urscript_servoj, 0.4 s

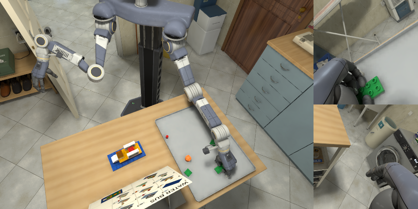R joints -8 64 64 103 -28 -108 -67, 471 -399 1041, 0 0 -100, 100 0 0, 96, tips 15 -12 123, 21 106 124, 4 106 125, -13 107 122, -28 104 102. L joints 55 50 -22 47 7 -59 15, 518 661 873, 0 1 -100, -61 -79 -1, 7, tips 17 -31 106, 18 -63 107, 6 -43 68, -10 -40 61, -21 -39 55. Torso joints 619. Base. Camera 912 404 1845, -55 -18 -82, -36 93 4
servoj([-0.1421, 1.1171, 1.1242, 1.7956, -0.4937, -1.8904, -1.1677]) # right
rq_move(0) # right
set_thumb([0.015, -0.012, 0.123]) # right
set_index([0.021, 0.106, 0.124]) # right
set_middle([0.004, 0.106, 0.125]) # right
set_ring([-0.013, 0.107, 0.122]) # right
set_little([-0.028, 0.104, 0.102]) # right
servoj([0.9602, 0.8788, -0.3794, 0.8271, 0.1237, -1.0275, 0.2663]) # left
rq_move(236) # left
set_thumb([0.017, -0.031, 0.106]) # left
set_index([0.018, -0.063, 0.107]) # left
set_middle([0.006, -0.043, 0.068]) # left
set_ring([-0.010, -0.040, 0.061]) # left
set_little([-0.021, -0.039, 0.055]) # left
set_torso([0.619])
set_base([0.000, 0.000, 0.0000])

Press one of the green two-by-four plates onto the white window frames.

servoj([0.9760, 0.8847, -0.4162, 1.0253, 0.1993, -1.2062, 0.2003]) # left
rq_move(255) # left
set_thumb([0.018, -0.034, 0.105]) # left
set_index([0.018, -0.060, 0.106]) # left
set_middle([0.006, -0.043, 0.064]) # left
set_ring([-0.010, -0.041, 0.057]) # left
set_little([-0.021, -0.040, 0.052]) # left
set_base([0.000, 0.000, -0.0001])
